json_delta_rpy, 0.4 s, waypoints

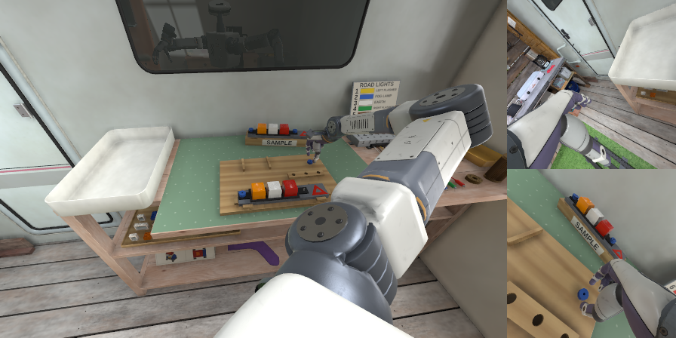R 242 -811 56, 0 0 -100, 72 -69 0, 23, tips 15 20 124, 15 73 125, 6 44 74, -10 40 66, -21 39 60. L 625 2 258, 0 0 -100, -100 0 0, 96, tips 15 12 123, 21 -106 124, 4 -106 125, -13 -107 122, -28 -104 102. Base. Head -59 39. Camera 95 -73 552, 40 -67 -63, -86 -52 0

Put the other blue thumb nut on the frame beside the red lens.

{"right": {"position": {"x": 1.3, "y": 0.6, "z": -21.6}, "thumb": {"thumb_x": -0.1, "thumb_y": 0.4, "thumb_z": 0.3}, "index": {"index_x": -0.2, "index_y": 0.1, "index_z": 0.0}, "middle": {"middle_x": 0.0, "middle_y": 0.0, "middle_z": -0.5}, "ring": {"ring_x": 0.0, "ring_y": 0.0, "ring_z": 0.1}, "little": {"little_x": 0.1, "little_y": 0.2, "little_z": -0.3}}, "left": {"position": {"x": 0.0, "y": -0.1, "z": 0.0}}, "base": {"forward": 0.0, "left": 0.1, "turn_left": 0.0}}
